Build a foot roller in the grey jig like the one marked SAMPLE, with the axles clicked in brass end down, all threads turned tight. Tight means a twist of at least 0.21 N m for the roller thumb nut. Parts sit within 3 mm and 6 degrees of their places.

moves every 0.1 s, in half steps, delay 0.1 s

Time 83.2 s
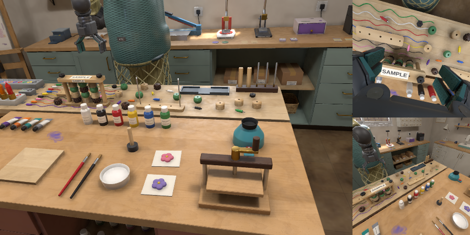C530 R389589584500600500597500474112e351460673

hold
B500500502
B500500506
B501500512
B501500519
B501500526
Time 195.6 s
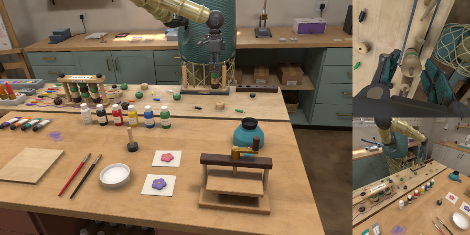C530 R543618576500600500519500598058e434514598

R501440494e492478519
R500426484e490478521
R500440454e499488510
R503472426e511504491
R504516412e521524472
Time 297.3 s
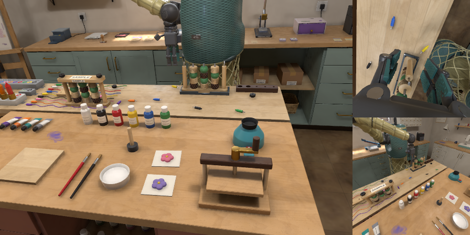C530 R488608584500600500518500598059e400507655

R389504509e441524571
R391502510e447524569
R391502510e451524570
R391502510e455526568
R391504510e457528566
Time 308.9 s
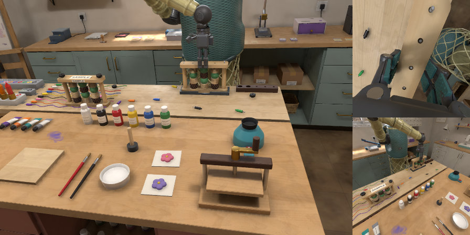C530 R529612579500600500519500598056e433503630

hold
hold
R500500500500500500516
hold
hold
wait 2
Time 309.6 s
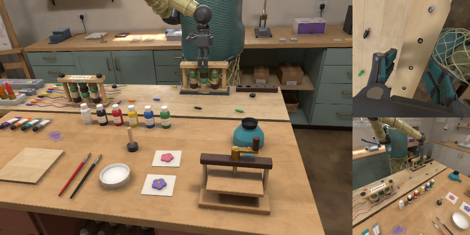C530 R529612579500600500519500598072e433503630

hold
R502486500
R506472499
R523458492500496500500
R544456484500492500500e529492489
R571470473500486500500e551504469
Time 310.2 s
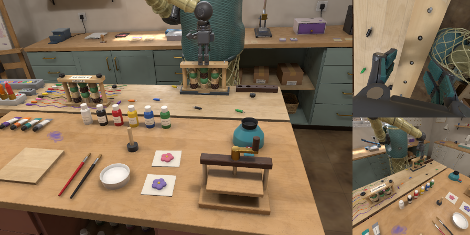C530 R531606578500600500518500598072e434501631

R590490464500482500500e573514453
R600500461500480500500e581518450
R600502463498482500474e583522452
R598504463498482500500e583526454
R596510463498480500500e585530456
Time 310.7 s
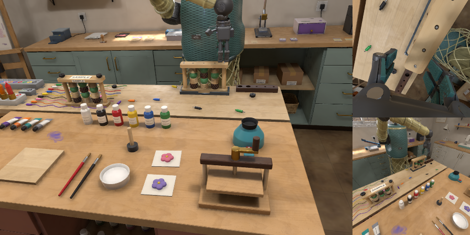C530 R554602569500600500502500600069e453504620

R590532464498482500500e580538457
R579554469498486500500e574546459
R565574474498488500500e564552460
R550588479498490498500
R544596482500490498500
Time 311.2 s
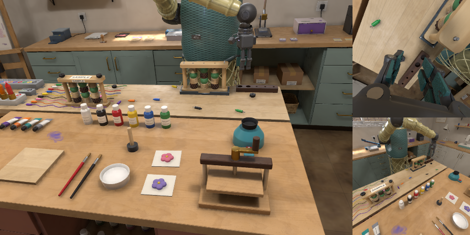C530 R575611561499600500488500599046e474515608

R540594484498490500500e547560470
R536586485498492500500
R527574489
R517554494498498500500
R508534497
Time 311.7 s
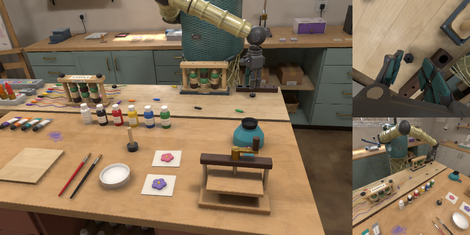C530 R587636557500600500480499598046e487530601

R504520500
R500510500
R500504500
Re494510497
R500500500
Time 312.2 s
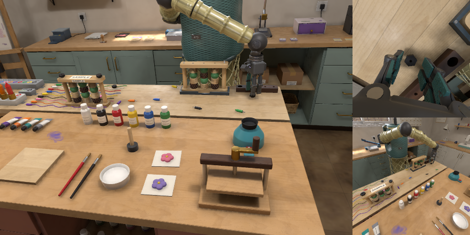C530 R588642556500600500479500598046e489533600

hold
hold
hold
R498512498
R496524498
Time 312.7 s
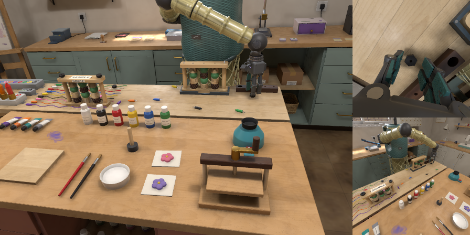C530 R588642556500600499479501598046e488534600

R498528498
R500526500
R500516500
R500506500
hold
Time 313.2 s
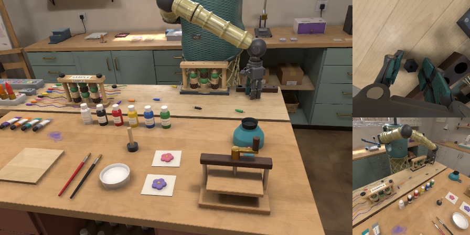C530 R588648556500600500480500598046e489537599

R500500502500500500460
R500500500500500500460
R500498500500500500460
R500500500500500500472
R500500500
hold
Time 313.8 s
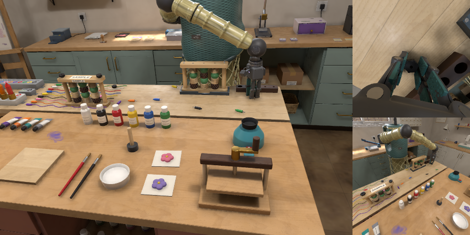C530 R588648556500600500480500598028e489537599

hold
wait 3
R500486502
R498468502
R493446505e481474508
R489432509502498500500
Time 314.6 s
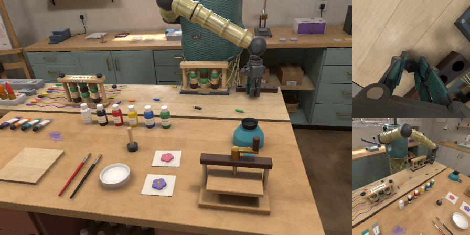C530 R588645556500600499479501598028e489534599

R483430510502492498500
R481434514502484500500
R472424519500476500500e454462518
R463412527500470500500e442460523
R455406530502468500500e435458526
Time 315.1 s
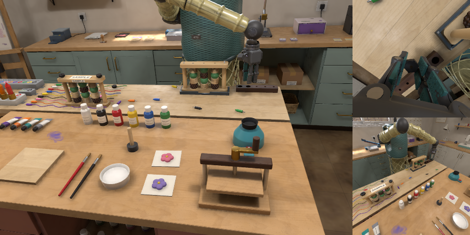C530 R584628559500600500471500596028e480524603

R453410534502468500500e437460528
R455426532502472500500e441466527
R457444530502476502500e446478523
R464466523502478502500
R472480517500480500500
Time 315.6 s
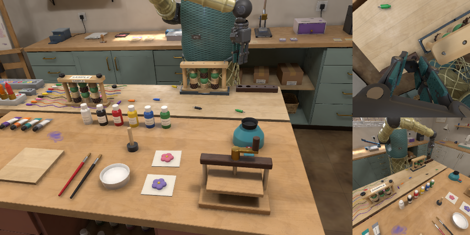C530 R571605568500600500444500583028e463515610

R470486521500476500500
R461486526500470500500
R457488528502470500500e451504513
R461494526502472500500e457508510
R474498518500480502500e467506509
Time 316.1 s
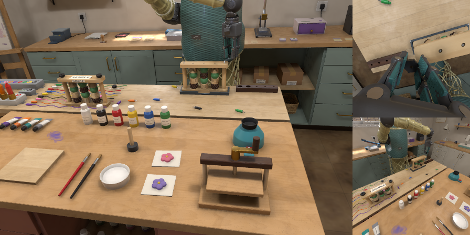C530 R561600574501600500426501567027e451514614

R485500513500488502500
R491500507502494500500
R496500504
R498500500500498500500
hold
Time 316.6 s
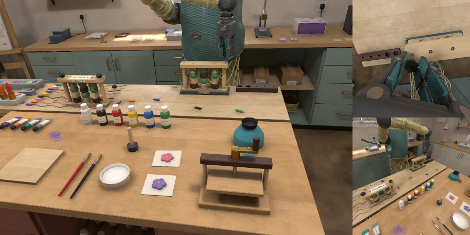C530 R557600577500600500419500558027e446515616

hold
R495508493
R489518487
R491522485
R493522489
